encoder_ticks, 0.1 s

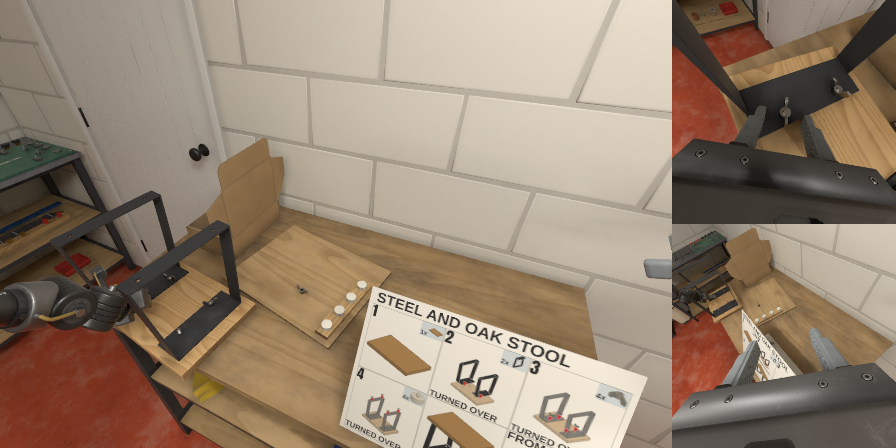R joints 134 80 -108 130 -49 12 -72, 482 -318 471, 58 58 -57, 71 -70 0, 70. L joints 69 63 -114 77 -14 -32 -51, 587 634 50, 59 38 -71, 54 -84 0, 50. Torso joints 868. Base. Camera 136 16 728, 78 14 -60, 18 -98 0
3569,2962,821,3524,1492,2183,1223,70,2836,2763,756,2920,1892,1684,1465,50,868,0,0,2048

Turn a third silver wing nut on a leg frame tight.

3569,2963,821,3524,1492,2183,1223,70,2837,2762,756,2920,1892,1684,1465,10,868,0,0,2048
